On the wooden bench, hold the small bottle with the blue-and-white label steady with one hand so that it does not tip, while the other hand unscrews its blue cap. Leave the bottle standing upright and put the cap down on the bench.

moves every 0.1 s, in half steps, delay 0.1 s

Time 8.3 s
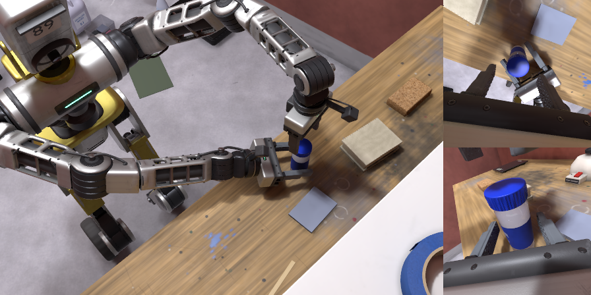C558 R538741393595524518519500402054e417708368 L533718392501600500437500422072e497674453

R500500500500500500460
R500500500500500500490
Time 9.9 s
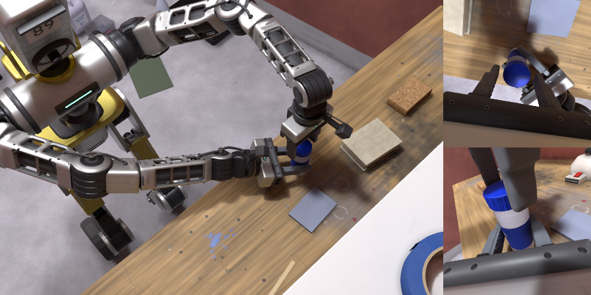C558 R538741393595524518519500402042e417708368 L533727392500600500422500437060e499678455

L500500500
L500500500500500500460
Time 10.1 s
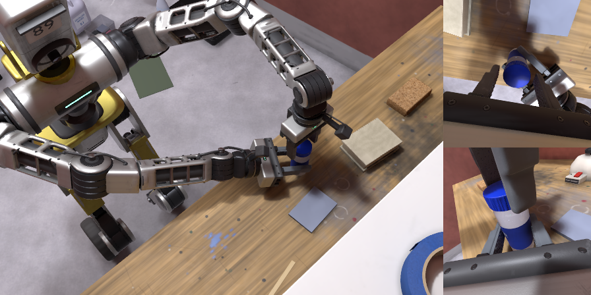C558 R538741393595524518519500402042e417709368 L533727392500600500422500437060e499678455

L500500500500500500460
L500500500500500500460
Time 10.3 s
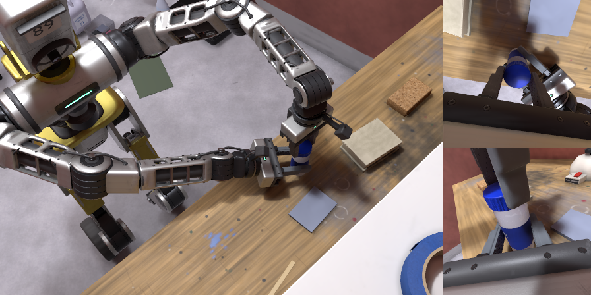C558 R538741393595524518519500402042e417709368 L533727392500600500422500438044e499678455

L500500500500500500490
L500500500500496500490
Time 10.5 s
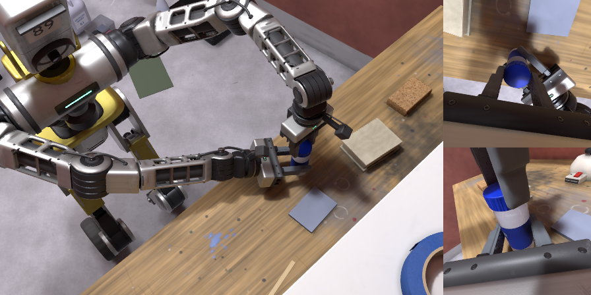C558 R538741393595524518519500402042e417709368 L533727392500600500422500438044e499678455

L500500500500476500490
L500500500500450500500
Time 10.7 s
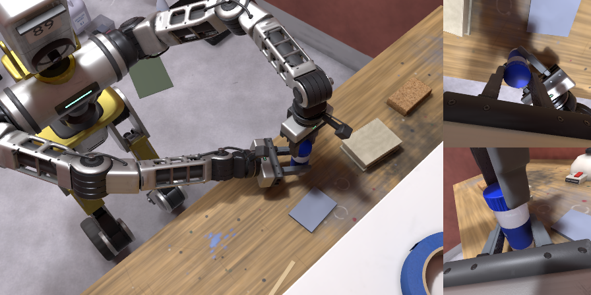C558 R538741393595524520520500402042e417709368 L533727392500600500426500433044e499678455

L501500498500422500500
L501500498500400500500
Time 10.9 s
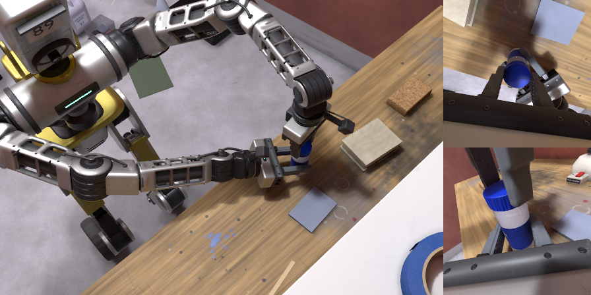C558 R538741393595524520521500402042e417709368 L533727392500600500446500416044e499677454

L500500500500390500500
L500500500500390500500
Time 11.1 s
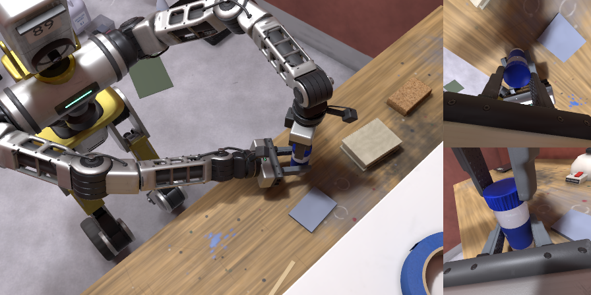C558 R538741393595524519519500402042e417709368 L533727392500600500484500401044e498676454

L500500500500392500500
L500500500500394500500
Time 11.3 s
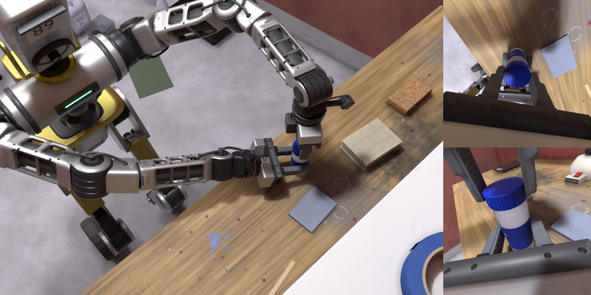C558 R538741393595524518519500402042e417708368 L533726392500600500524500403044e497675454

L500500500500394500500
L500500500500392500500
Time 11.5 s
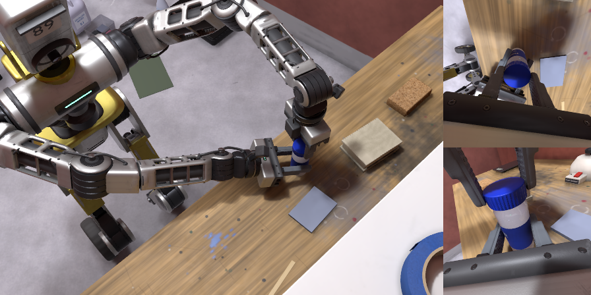C558 R538741393595524518519500402042e417708368 L533726392500600500559500420044e497674454

L498500499500392500500
L500500500500392500500
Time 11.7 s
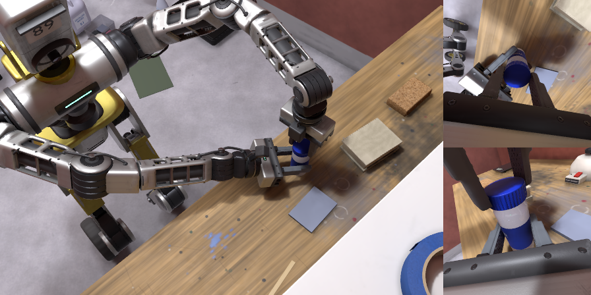C558 R538741393595524519519500402042e417709368 L533726392500600500586500449044e496673454

L500500500500392500500
L500500500500392500500e498494499
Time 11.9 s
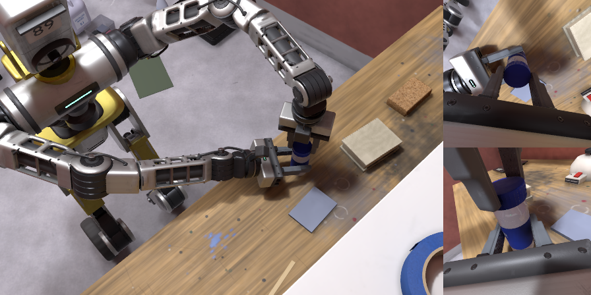C558 R538741393595524519519500402042e417709368 L533726392500600500599500487044e495671453

L500500500500392500500
L500500500500392500500e502502501
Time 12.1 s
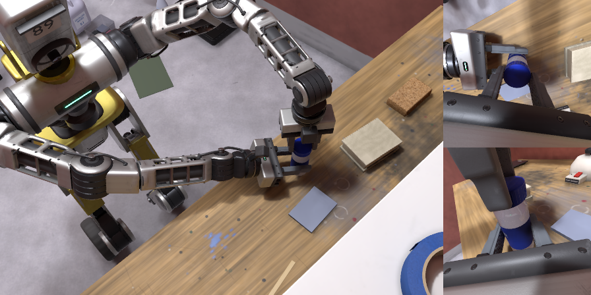C558 R538741393595524519519500402042e417709368 L533726392500600500596500527044e495671453

L500500500500392500500
L500500500500392500500e502502501
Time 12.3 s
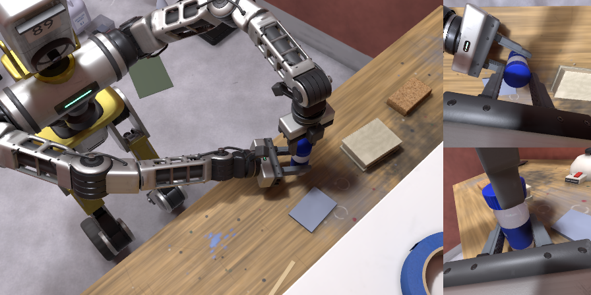C558 R538741393595524519519500402042e417709368 L533726392501600500578500563044e495671453

L500498500500392500500
L500500500500392500500e503504499
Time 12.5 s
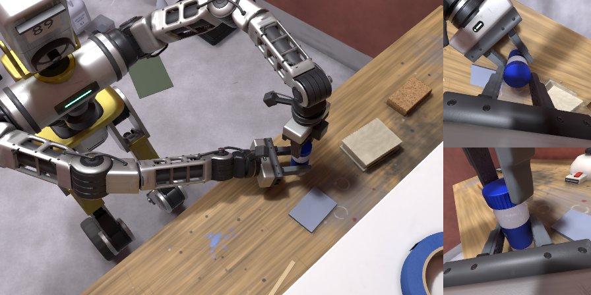C558 R538741393595524519519500402042e417709368 L533726392501600500547500588044e495671453

L500498500500392500500
L500500500500392500500e502502501
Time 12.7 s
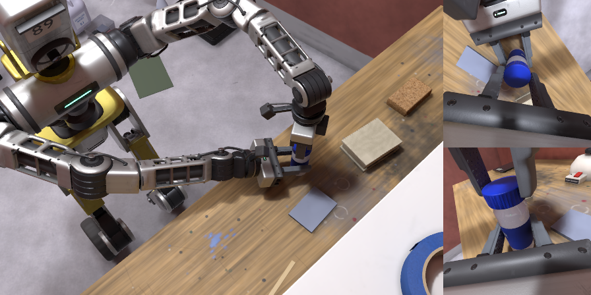C558 R538741393595524519519500402042e417708368 L533726392501600500509500600044e495671453

L500498500500392500500
L500500500500392500500e502504501
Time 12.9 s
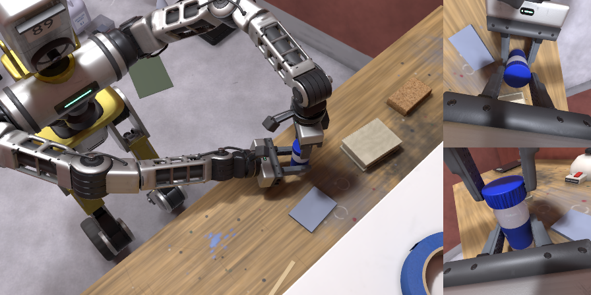C558 R538741393595524519519500402042e417708368 L533726392500600500469500595044e496671453

L500498500500392500500
L500498500500392500500e502504501
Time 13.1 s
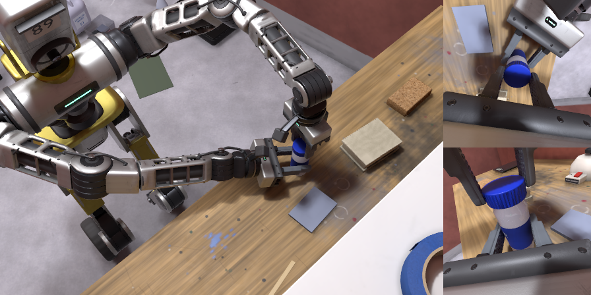C558 R538741393595524519519500402042e417708368 L533726392500600501435500576044e496671453

L500498500500392500500
L500500500500394500500e502502501
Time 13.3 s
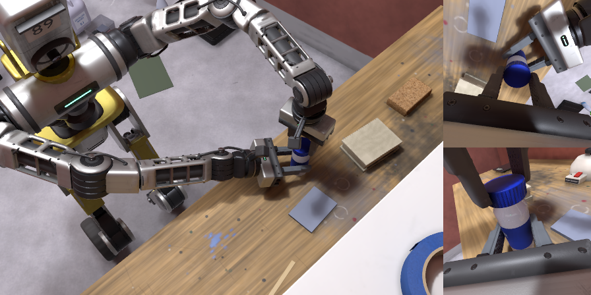C558 R538741393595524518519500402042e417708368 L533726392500600501410500544044e496672453

L500500500500394500500
L500500500500400500500e502504501
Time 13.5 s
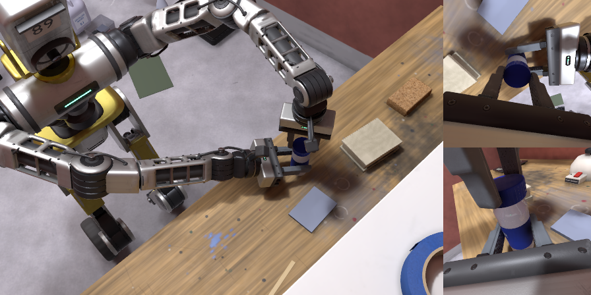C558 R538741393595524518519500402042e417709368 L533726392499600501400499506044e496671453

L500494500500436500500
L500490500500476500500
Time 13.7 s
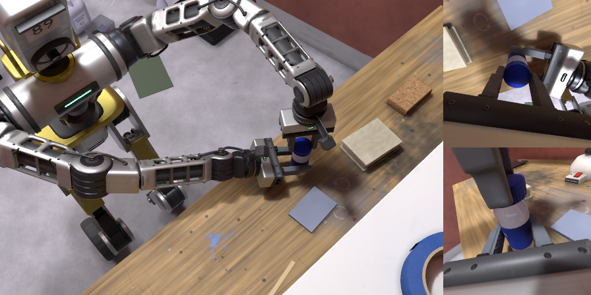C558 R538741393595524518519500402042e417708368 L533725392499600500402499479044e496672453

L500490500
hold
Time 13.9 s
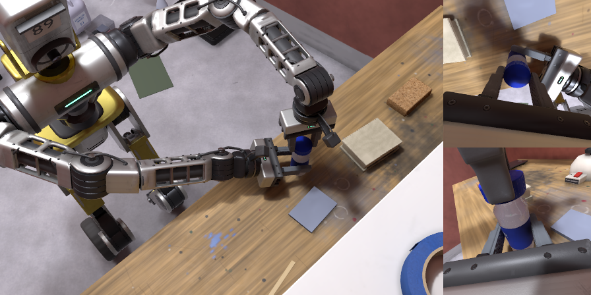C558 R538741393595524518519500402042e417708368 L533724392499600500403500477044e496672453

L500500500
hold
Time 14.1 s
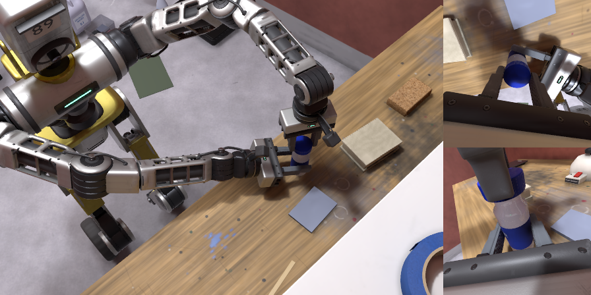C558 R538741393595524518519500402042e417708368 L533724392499600500403500478044e496671453

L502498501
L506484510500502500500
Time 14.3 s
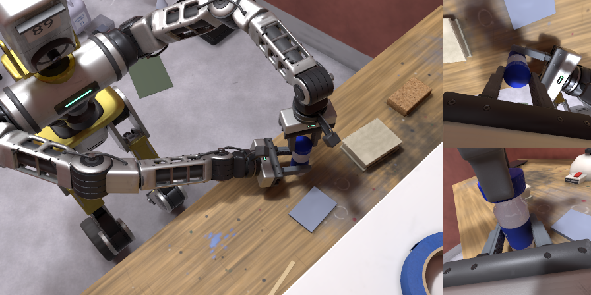C558 R538741393595524518519500402042e417708368 L533724392500600500403500478044e496671453

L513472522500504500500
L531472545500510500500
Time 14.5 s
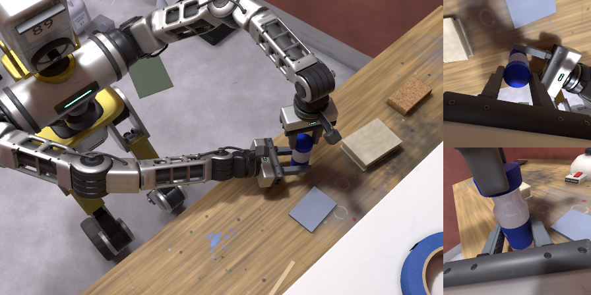C558 R538741393595524518519500402042e417708368 L535721394500600500402500479045e495671454

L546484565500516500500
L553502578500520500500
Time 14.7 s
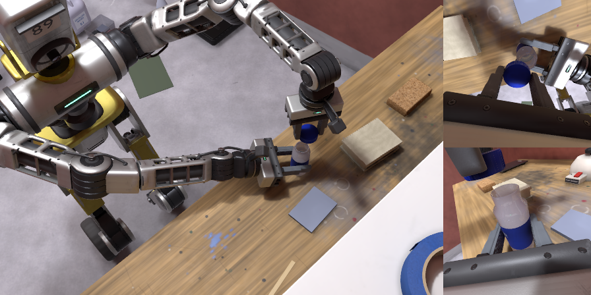C558 R538741393595524518519500402042e417708368 L539719401500600500401500485045e496671458

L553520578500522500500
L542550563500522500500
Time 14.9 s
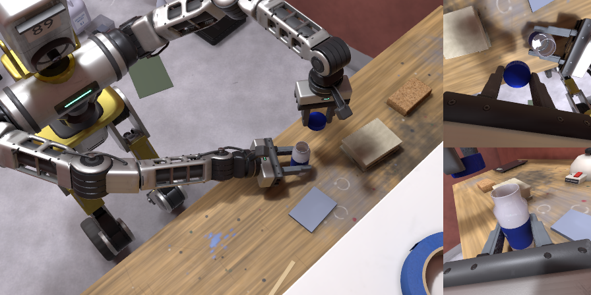C558 R538741393595524518519500402042e417708368 L545721409499600500400499493045e498673463

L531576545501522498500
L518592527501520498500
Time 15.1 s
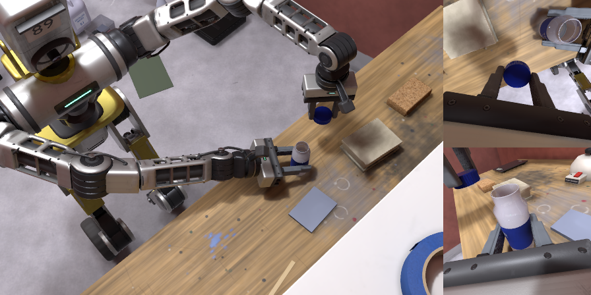C558 R538741393595524518519500402042e417708368 L548729414500600500400500501045e500676468

L507594513500516500500
L502584505500508500460
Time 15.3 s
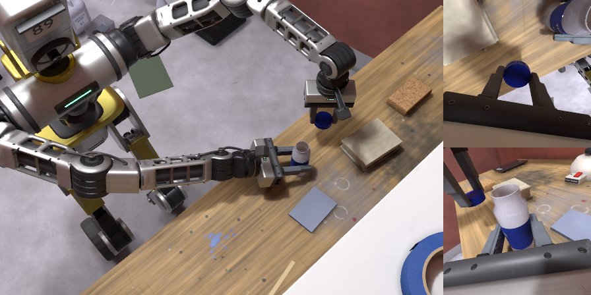C558 R538741393595524518519500402042e417708368 L549736416500600500400500507044e501678469

L503568504500502500490
L502548501500500500490
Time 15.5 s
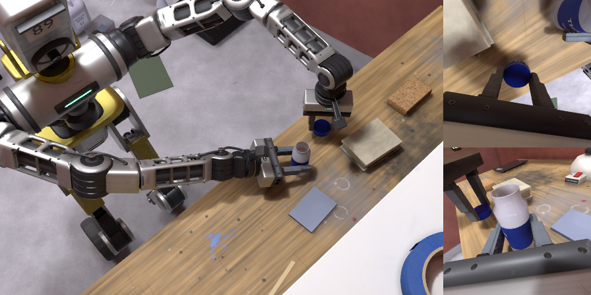C558 R538741393595524518519500402042e417708368 L550747417500600501400500509044e503682470

L502532501500500500490
L500516500
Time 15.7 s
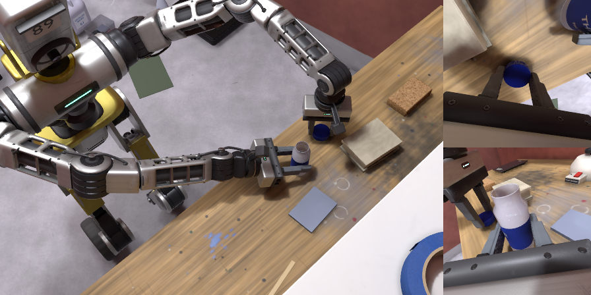C558 R538741393595524518519500402042e417708368 L550750417500600501400500509044e503684470

hold
hold
